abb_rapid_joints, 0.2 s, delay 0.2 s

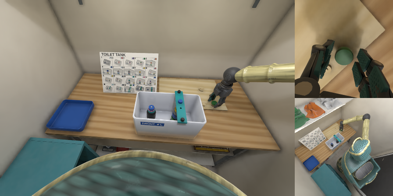R joints 117 40 36 100 108 53 98, 758 -294 52, 0 -1 -100, -80 -59 0, 50. Torso joints 676. Base. Camera 126 19 702, 63 17 -75, 26 -97 0
MoveAbsJ [116.6,39.8,36.4,99.6,107.6,53.5,97.7], vmax, fine, tool0;
g_MoveTo 49.5;
Set_torso [676.2];
Set_base [0.0,0.0,0.0];

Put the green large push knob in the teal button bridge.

MoveAbsJ [116.5,39.9,36.4,99.5,107.6,53.5,97.6], vmax, fine, tool0;
g_MoveTo 24.7;
Set_base [-0.1,0.0,0.0];
